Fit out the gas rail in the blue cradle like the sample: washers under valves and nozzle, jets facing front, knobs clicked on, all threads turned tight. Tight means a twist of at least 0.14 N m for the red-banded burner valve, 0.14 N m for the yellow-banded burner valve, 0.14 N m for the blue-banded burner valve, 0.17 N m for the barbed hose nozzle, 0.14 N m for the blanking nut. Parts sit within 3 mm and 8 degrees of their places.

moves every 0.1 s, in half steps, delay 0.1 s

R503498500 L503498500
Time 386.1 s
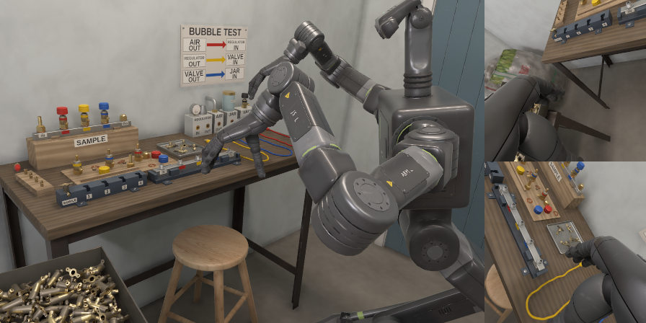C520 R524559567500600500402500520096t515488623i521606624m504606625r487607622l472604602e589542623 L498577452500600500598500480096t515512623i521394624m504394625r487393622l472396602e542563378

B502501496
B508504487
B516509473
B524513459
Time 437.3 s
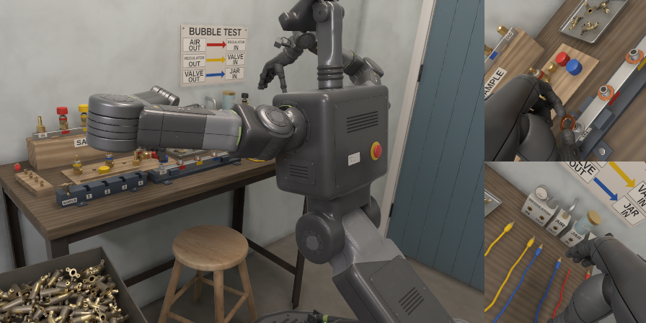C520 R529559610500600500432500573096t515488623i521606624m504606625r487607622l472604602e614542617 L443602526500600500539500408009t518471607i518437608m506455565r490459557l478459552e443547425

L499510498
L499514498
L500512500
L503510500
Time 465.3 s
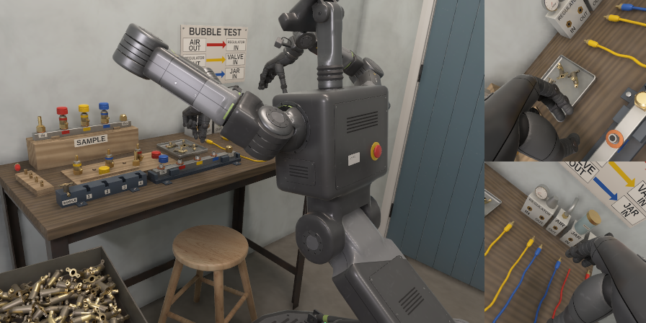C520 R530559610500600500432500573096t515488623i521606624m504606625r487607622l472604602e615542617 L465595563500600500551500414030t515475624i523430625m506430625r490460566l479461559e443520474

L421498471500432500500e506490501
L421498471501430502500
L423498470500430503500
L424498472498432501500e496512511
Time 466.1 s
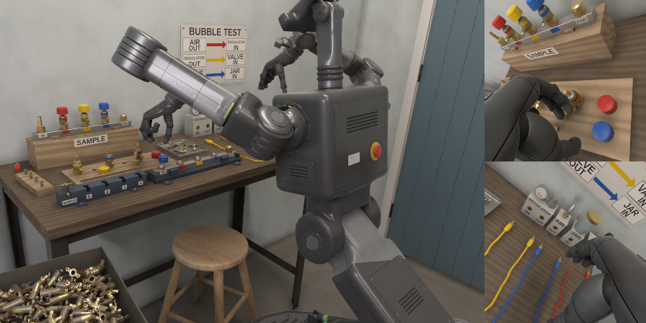C520 R529559610500600500432500573096t515488623i521606624m504606625r487607622l472604602e615542617 L433595552500600501600500494032t515477625i523430625m506430625r490460566l479461560e442523477

L442502479500446500500
L451508481500456500500
L465516486500468500500
L481520492500480503500e491528514
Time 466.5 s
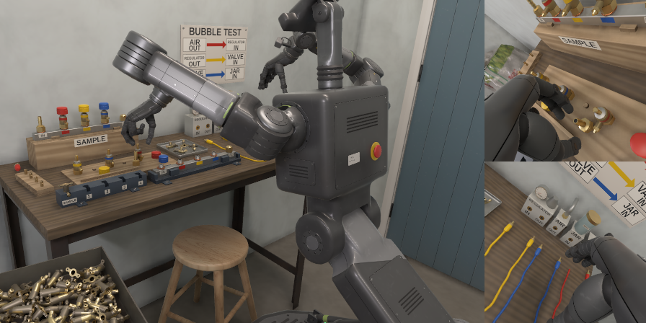C520 R529559610500600500432500573096t515488623i521606624m504606625r487607622l472604602e615542617 L421596548500600500596500529032t515477625i523430625m506430625r490460566l479461560e442526480

L492514496500490503500e490526507
L498504497
hold
hold
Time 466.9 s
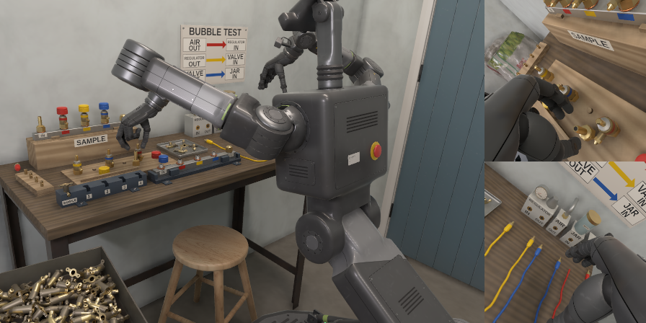C520 R529559610500600500432500573096t515488623i521606624m504606625r487607622l472604602e615542617 L419599548499600500593501536032t515477625i523430625m506430625r490460566l479461560e440529480

L503510500500498497500
L504522499500496497500
L504530499
L503528498
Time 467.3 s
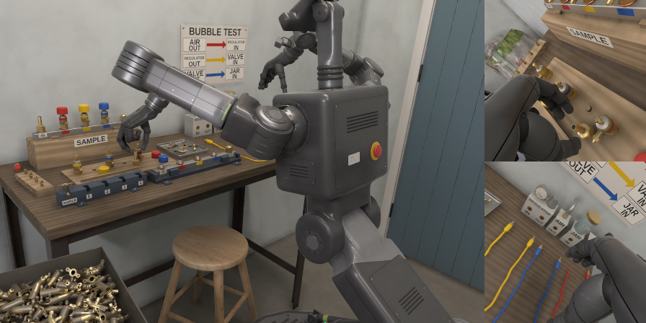C520 R529559610500600500432500573096t515488623i521606624m504606625r487607622l472604602e615542617 L420602548501600500593499537032t515477625i523430625m506430625r490460566l479461560e440531481

L500526497
L500526497
L500526497
L502526499
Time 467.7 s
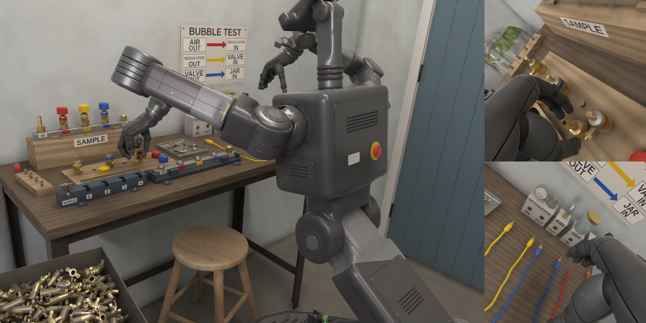C520 R529559610500600500432500573096t515488623i521606624m504606625r487607622l472604602e615542617 L420608548501600500593499537032t515477625i523430625m506430625r490460566l479461560e439534482

L502518499
L502512499e502502509
L500506497
hold
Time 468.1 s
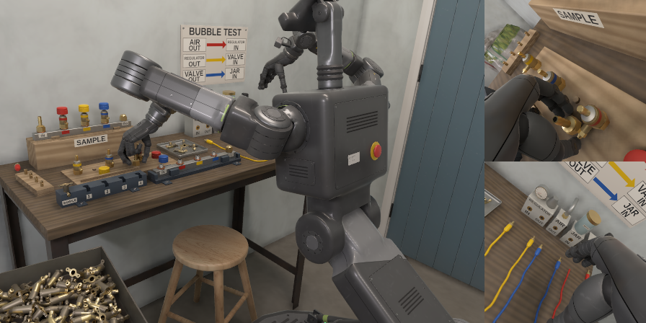C520 R529559610500600500432500573096t515488623i521606624m504606625r487607622l472604602e615542617 L420612548501600500593500537032t515477625i523430625m506430625r490460566l479461560e439535483

hold
Lt500495500i500502500m500502500
Lt500493500i500505500m500504500
Lm500504500
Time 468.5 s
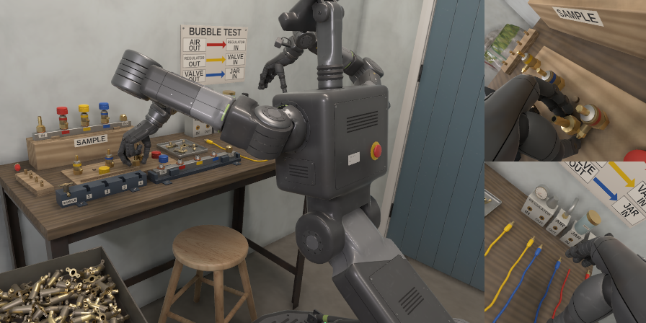C520 R529559610500600500432500573096t515488623i521606624m504606625r487607622l472604602e615542617 L420612548501600500593499537027t515473625i523431625m506432625r490460566l479461560e439535483

Lt500494500i500505500m500504500
Lt500495500i500505500m500504500
Lt500495500i500505500m500504500
Lt500500499i501500500m500504501
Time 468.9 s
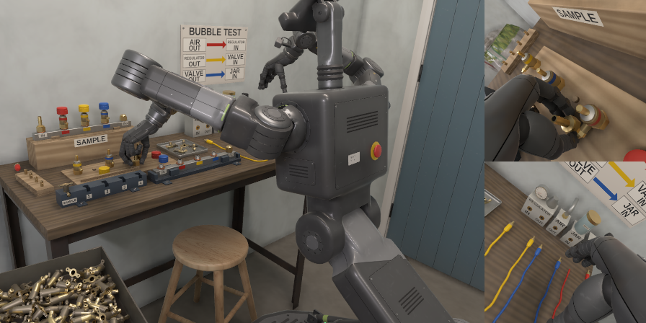C520 R530559610500600500432500573096t515488623i521606624m504606625r487607622l472604602e615542617 L420612548501600500593499537018t515469625i524436626m506436625r490460566l479461560e439535483

Li500499499m500505500
Lt501493498i500504499m500501499
Lt501486497i499507499m500502498r500500498l500500498
Lt501487497r500500497l501500497
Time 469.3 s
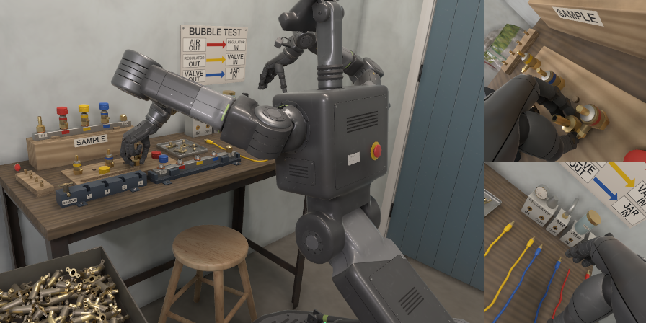C520 R529559610500600500432500573096t515488623i521606624m504606625r487607622l472604602e615542617 L420612548501600500593499537016t514468624i524436626m506438625r490460566l479461559e439535483

Lt502488497i499507498m500503498
Lt502488497i498509497m500504498r500500497l501499497
Lr500500497
Ll500500498
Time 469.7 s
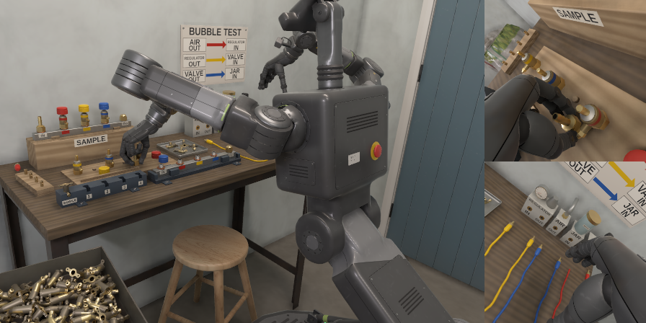C520 R529559610500600500432500573096t515488623i521606624m504606625r487607622l472604602e615542617 L420612548501600500593499537014t514467625i524436626m506438624r490460562l479460555e439535483

L502494499t503487496r500500497l500500498
L503480498500502500500t503486496l500500498
L505464494500506500500r500499497l500499498
L514450485500512500500l500499498
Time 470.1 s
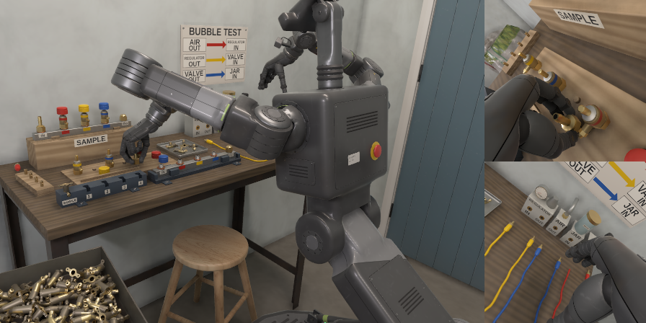C520 R529559610500600500432500573096t515488623i521606624m504606625r487607622l472604602e615542617 L420609547501600500593499536014t514467624i524436626m506438624r490460559l479460553e439533482

L525446474500520500500i499510497r500499498
L545450459500530500500t503486496m499504499r500499498l500499499e502468439
L558458447500536500500t503485495i498511497m499505498l500499499e501472424
L565470439500540500500t504484495r499499499e501482417
